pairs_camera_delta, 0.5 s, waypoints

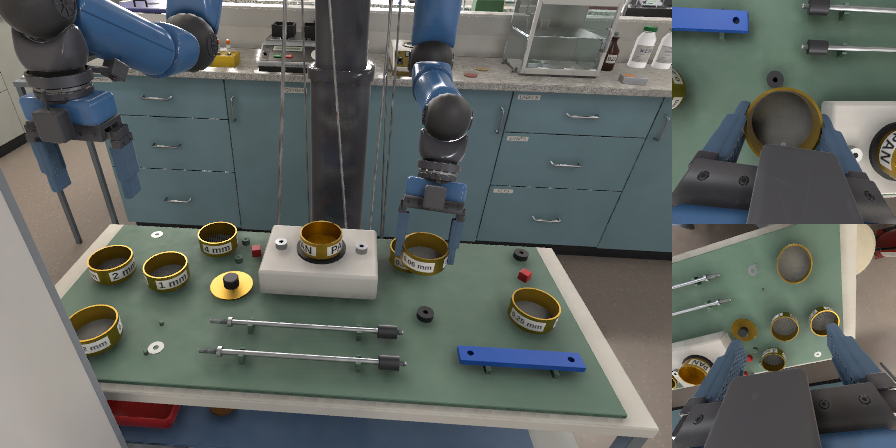R -330 -56 587, -2 83 56, -99 -9 9, 94. L 150 47 725, -13 98 17, -97 -16 17, 75. Base. Camera 547, 2 -83 -56

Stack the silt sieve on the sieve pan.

R: position x=+0 y=+0 z=+0 | L: position x=-127 y=-61 z=+13 rotation rx=-0.4 ry=+11.8 rz=+8.2 grip=-10 | base forward=+0 left=+0 turn_left=+0.0
